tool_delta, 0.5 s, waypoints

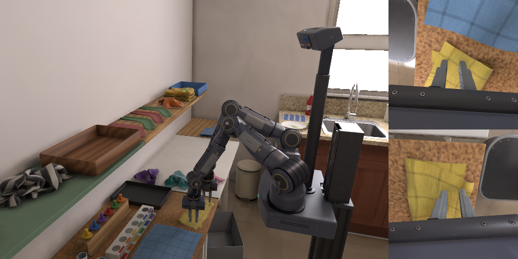R 84 894 1375, 1 100 0, 99 -1 -14, 20. L 10 896 1201, 0 100 -1, -99 0 13, 20. Base. Camera 1670, 0 33 94, 100 -1 0

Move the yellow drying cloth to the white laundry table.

R500500522501500500500 L496498521499500501500 B500500500
